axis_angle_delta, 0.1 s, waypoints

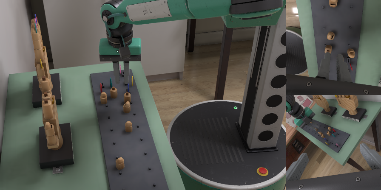R 457 8 261, 31 77 -55, 75 -56 -36, 110. L 488 363 98, 0 1 -100, 100 -9 0, 14. Base. Camera 515 1314 787, -7 -78 -62, -100 9 0

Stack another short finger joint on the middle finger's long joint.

right position: 0.0 0.0 0.0; rotation: -0.78 0.53 -0.33 0.1
left position: -1.3 -1.4 -3.0; rotation: -0.19 -0.12 -0.98 0.8
base: 0.0 0.1 0.0
